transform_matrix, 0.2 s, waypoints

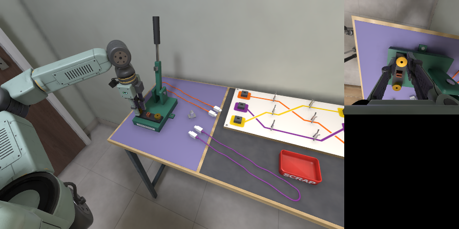R 661 -18 868, 0 0 -100, 100 -9 0, 25. Camera 203 -301 1328, 67 21 -71, 18 -98 -11
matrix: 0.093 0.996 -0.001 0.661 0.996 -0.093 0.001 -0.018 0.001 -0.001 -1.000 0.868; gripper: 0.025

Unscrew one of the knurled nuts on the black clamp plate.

matrix: 0.475 0.880 -0.001 0.661 0.880 -0.475 0.001 -0.018 0.001 -0.001 -1.000 0.869; gripper: 0.040
